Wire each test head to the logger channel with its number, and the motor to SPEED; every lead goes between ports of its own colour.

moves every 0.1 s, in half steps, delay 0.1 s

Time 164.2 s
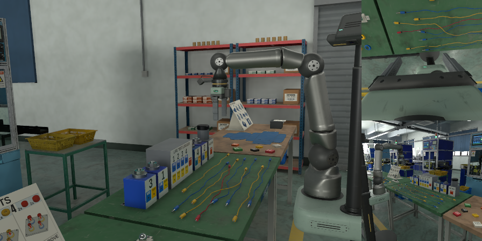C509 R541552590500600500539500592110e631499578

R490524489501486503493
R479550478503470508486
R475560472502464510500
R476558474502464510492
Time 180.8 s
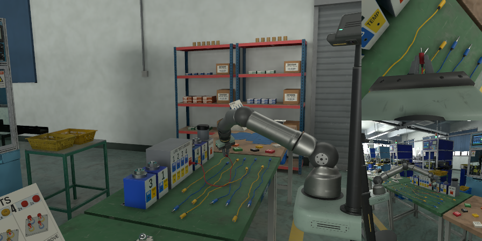C509 R567633745510587548591472532012e575557630

R496498544508468486500
R497498542508468486500
R496498544508468486500
R493498545510468487500e514516524
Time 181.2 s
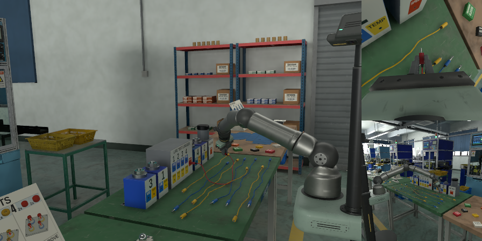C509 R566633754507583555576460551012e578559636

R496500544512468488500
R494500543512466488500
R494500543511468490500
R494502543513468490500
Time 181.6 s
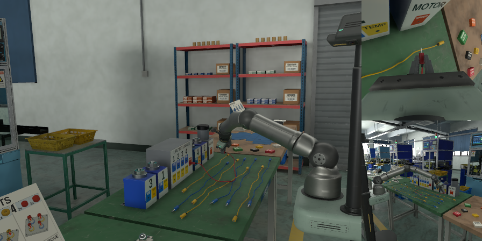C509 R565633764500578563557449564012e582562641

R492506542515466491500
R489510541515468491500
R482514536512474492500
R476516529509480495500
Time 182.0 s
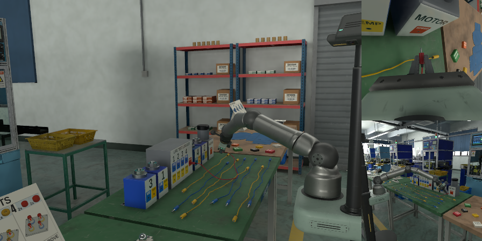C509 R563635773489571569537438570012e589564649

R484510517505488498500
hold
hold
hold
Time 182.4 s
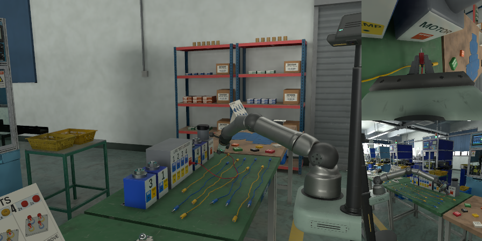C509 R560637776485569570530435570012e592568652

R479500508
R461500518500498500500
R465502515
R483500508500500500500
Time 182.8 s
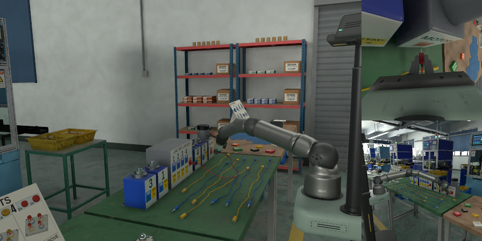C509 R555637779485570570530436570012e591573654

R487498505
R487500505
R484500506502498501500
R479500508501496503500
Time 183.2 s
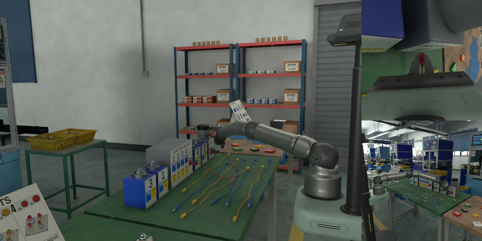C509 R552637780485570570530436571012e592578655

R477500507502496505500
R474500510
R479498508
R482498507
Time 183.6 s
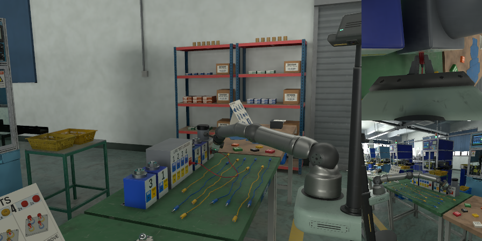C509 R551637781485570570530436571012e593582657

R490498502504498502500
R501500498502500501500
R502500496
hold
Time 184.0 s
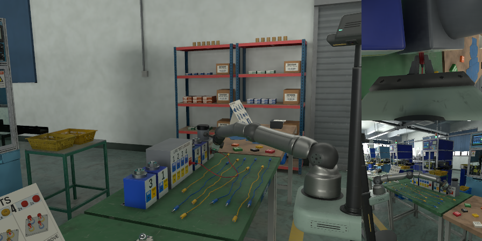C509 R551637781485570570530435570012e592581656

hold
R502500496498500499512
hold
hold
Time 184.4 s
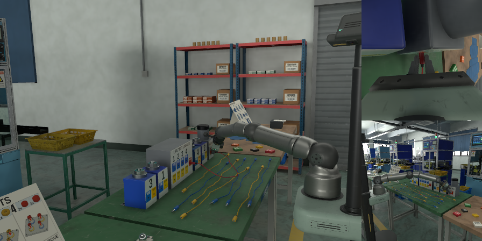C509 R551637780485570570530436570024e592581656

R498498499
hold
hold
hold
R505480483497504501500
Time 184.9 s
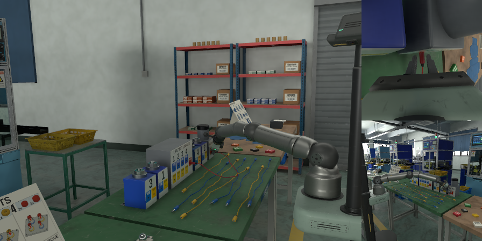C509 R551636780485570570530436571024e592580656

R510462467497512503500
R514450463494522504500
R521458468489530504500
R527466464488534508500
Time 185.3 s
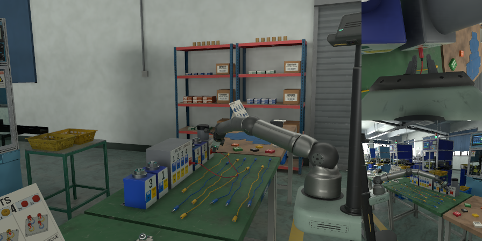C509 R553630775490572569538438569024e588570650

R532474457488534508500e473472462
R536484453490534509500e471470461
R535492450490536509500
R535494450490536509500
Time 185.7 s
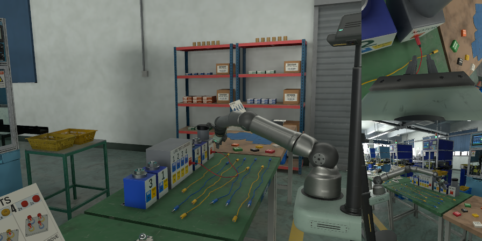C509 R560624765502577564558447562024e582563642

R535498450491534511500
R536498448493534512500
R536500448493534512500
R533502449493534512500
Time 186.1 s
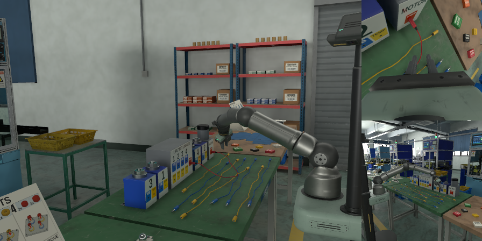C509 R568623754512582556577457547024e578557634

R535502450493534512500
R533502449495534511500
R533502449497534512500
R533500449496534514500e488486468
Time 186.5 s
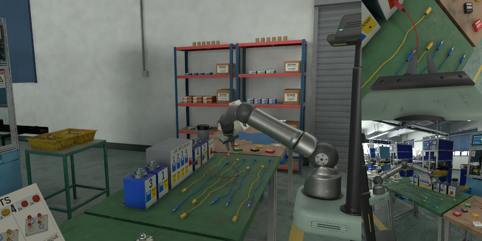C509 R576623743517586549591467526024e576551627

R534502452496534514500e488488468
R531506450499534513500e491484470
R531506450501536513500e494482469
R533506451501536513500e492486468
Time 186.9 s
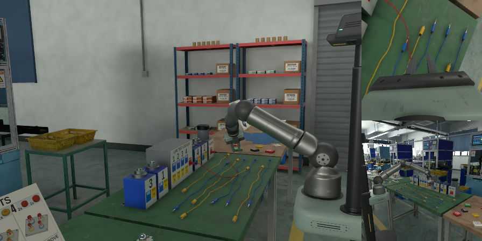C509 R583624732520588542597477502024e574548620

R533512451501534513500e491490470
R532518453502534514500
R528524456503534512500
R524536465503534512500
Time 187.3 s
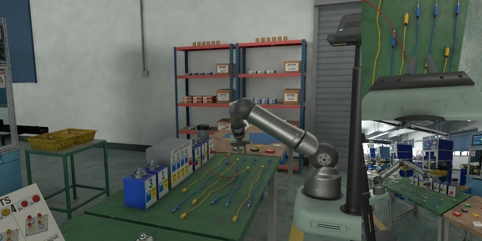C509 R590626721521590538596488475024e572545613

R518546475506534511500
R513552481505528509500
R508550486503522508500
R505530493502512505500
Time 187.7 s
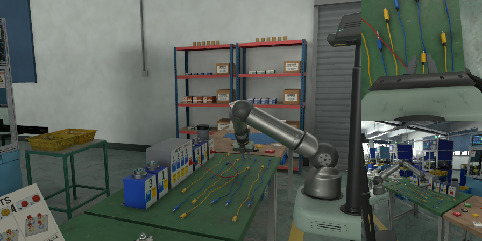C509 R594636715522590536588498452024e569548611

hold
R498500499
hold
R499502502500500500496
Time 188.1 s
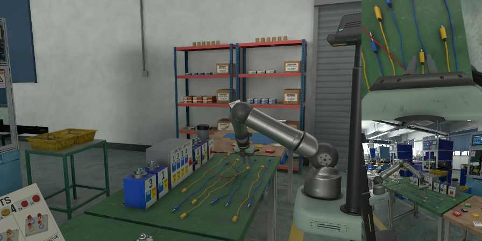C509 R595640714522591536585500447024e569549611

R501514503
R503526503
R501528503
R499524502500502500500
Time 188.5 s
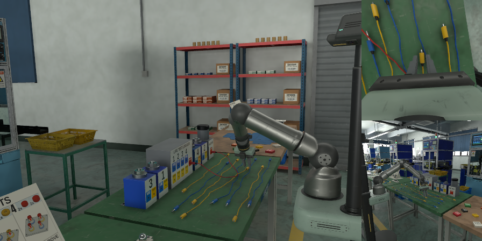C509 R595644714522591536585500447020e569551612

R500514500
hold
hold
R500500500500500500480
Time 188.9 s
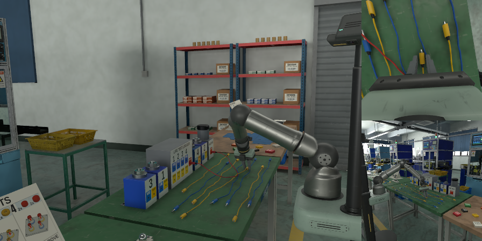C509 R595646714522591536585500447020e568552613

hold
hold
hold
hold
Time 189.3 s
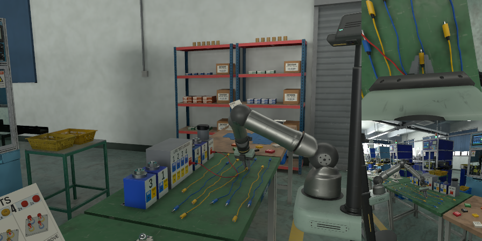C509 R595646714522591536585500447012e568552613

hold
R496470498500494500500e503484488
R493438497500486500500e512462479
R489420495500476500500
R483418495500468500500
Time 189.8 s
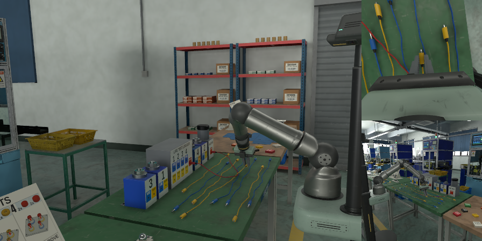C509 R594639714520591537587500451012e569548611

R476418490500464500500
R468422484500462500500
R452438475500462500500
R439456464500464500500
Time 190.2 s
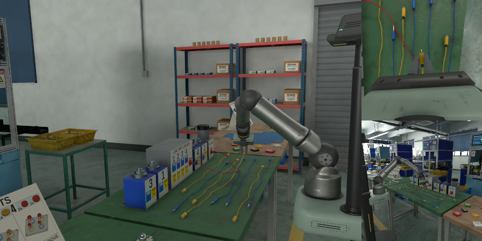C509 R589621712510591541597500476012e578532604

R429476458498464499500e516472459
R424490455498462499500
R422502455500462500500
R424510455500464500500
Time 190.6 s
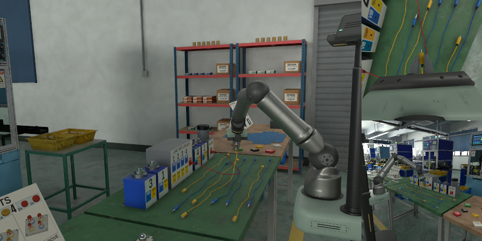C509 R574615703498591542600500505012e583525596

R424514454500464500500
R422514453499462502500
R424512454499462502500
R424512454500464500500
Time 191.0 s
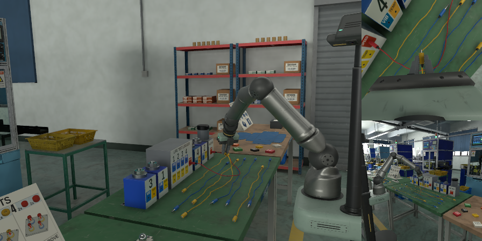C509 R557617692486591540594500533012e586521592

R423512451500464500500e501498494
R425512452500462500500e499500497
R424516454500462500500
R424518454499464502500
